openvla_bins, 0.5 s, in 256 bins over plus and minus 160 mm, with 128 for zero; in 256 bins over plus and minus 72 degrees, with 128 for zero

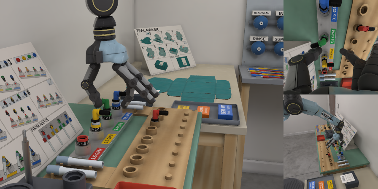R -89 18 956, 7 96 26, 97 -1 -23, 56, tips 0 -40 175, 30 125 157, 0 40 178, -30 124 157. Camera 375, 0 -96 -28

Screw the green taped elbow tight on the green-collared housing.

139 118 165 128 128 128 98 128 127 129 128 128 128 128 128 128 128 128 128
